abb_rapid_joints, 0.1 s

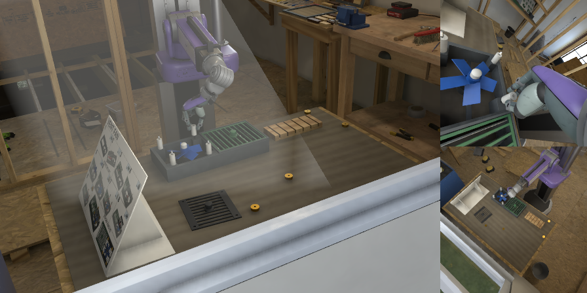R joints -2 83 34 -33 -105 118, 508 -89 113, -6 -2 -100, -49 -87 4, 14, tips 15 33 122, 24 63 123, 6 60 123, -8 29 64, -17 31 57. Torso joints 691. Base. Camera 2050 -363 870, -85 20 -48, 27 96 -7
MoveAbsJ [-2.0,83.2,34.2,-32.9,-105.4,118.3], vmax, fine, tool0;
g_MoveTo 13.5;
Set_thumb [15.2,32.8,122.1];
Set_index [24.2,62.8,122.9];
Set_middle [6.2,59.9,123.4];
Set_ring [-7.7,29.0,64.2];
Set_little [-17.3,31.2,56.7];
Set_torso [690.5];
Set_base [0.0,0.0,0.0];

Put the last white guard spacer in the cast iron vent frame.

MoveAbsJ [-2.0,85.8,52.0,-35.2,-104.5,112.4], vmax, fine, tool0;
g_MoveTo 19.8;
Set_thumb [15.2,27.7,122.1];
Set_index [24.2,67.3,122.9];
Set_middle [6.2,65.4,123.0];
Set_ring [-7.6,29.1,65.2];
Set_little [-16.4,31.2,57.5];
